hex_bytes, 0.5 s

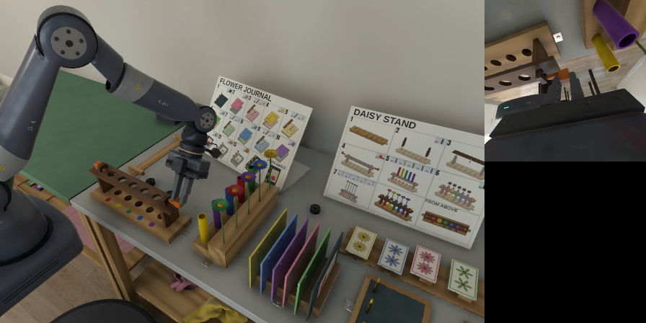R -183 589 628, -29 85 -45, 84 0 -54, 19. Base. Camera 727, -1 60 80, 100 2 0

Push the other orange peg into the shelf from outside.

8237EE8328097D781CE08800800800
